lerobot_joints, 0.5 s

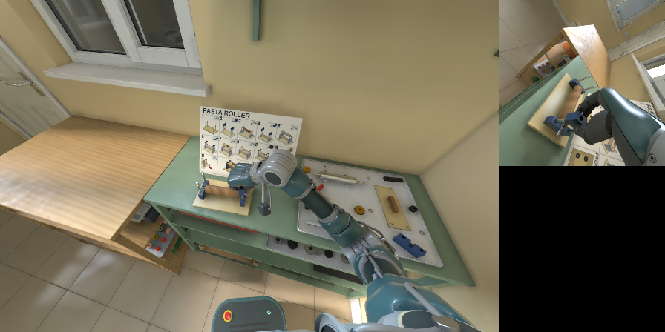R joints 31 29 -37 123 46 -81 -25, 467 -1 127, 32 -5 -94, 25 97 3, 13, tips 15 33 124, 24 61 126, 6 62 125, -10 43 56, -22 42 51. Torso joints 721. Base. Head -3 48. Camera 131 -8 620, 66 -4 -75, -6 -100 0
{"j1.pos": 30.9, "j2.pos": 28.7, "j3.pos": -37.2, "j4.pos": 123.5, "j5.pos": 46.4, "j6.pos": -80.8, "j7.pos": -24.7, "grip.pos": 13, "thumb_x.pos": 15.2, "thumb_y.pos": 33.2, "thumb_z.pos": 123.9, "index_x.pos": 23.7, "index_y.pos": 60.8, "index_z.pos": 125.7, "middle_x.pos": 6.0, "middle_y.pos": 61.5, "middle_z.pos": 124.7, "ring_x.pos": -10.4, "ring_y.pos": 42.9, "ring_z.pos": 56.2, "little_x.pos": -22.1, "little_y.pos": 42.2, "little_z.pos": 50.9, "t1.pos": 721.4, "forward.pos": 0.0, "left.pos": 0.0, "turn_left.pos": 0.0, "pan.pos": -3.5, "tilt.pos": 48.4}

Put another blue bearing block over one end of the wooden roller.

{"j1.pos": 30.5, "j2.pos": 28.8, "j3.pos": -37.4, "j4.pos": 123.2, "j5.pos": 46.0, "j6.pos": -80.1, "j7.pos": -25.0, "grip.pos": 0, "thumb_x.pos": 17.0, "thumb_y.pos": 50.3, "thumb_z.pos": 118.3, "index_x.pos": 22.1, "index_y.pos": 51.0, "index_z.pos": 122.6, "middle_x.pos": 5.7, "middle_y.pos": 55.1, "middle_z.pos": 121.9, "ring_x.pos": -10.7, "ring_y.pos": 42.3, "ring_z.pos": 56.0, "little_x.pos": -21.6, "little_y.pos": 41.7, "little_z.pos": 51.2, "t1.pos": 721.4, "forward.pos": 0.0, "left.pos": 0.0, "turn_left.pos": 0.0, "pan.pos": -3.5, "tilt.pos": 48.4}
